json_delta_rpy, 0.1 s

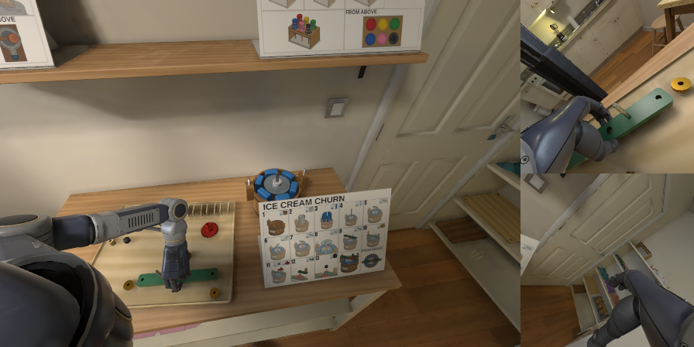R 357 -400 1280, 26 -33 -91, 89 -29 36, 96, tips 15 -12 123, 21 106 124, 4 106 125, -13 107 122, -28 104 102. L 281 348 891, 0 0 -100, 94 34 0, 30, tips 15 -25 125, 24 -70 125, 6 -70 125, -10 -41 57, -22 -42 52. Base. Camera 112 23 1597, 69 20 -69, 28 -96 0

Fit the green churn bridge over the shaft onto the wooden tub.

{"left": {"position": {"x": 4.9, "y": -3.9, "z": 11.2}, "rotation": {"roll": 0.0, "pitch": -0.1, "yaw": 3.3}, "grip": 0.16, "ring": {"ring_x": 0.4, "ring_y": -1.0, "ring_z": -0.8}}}
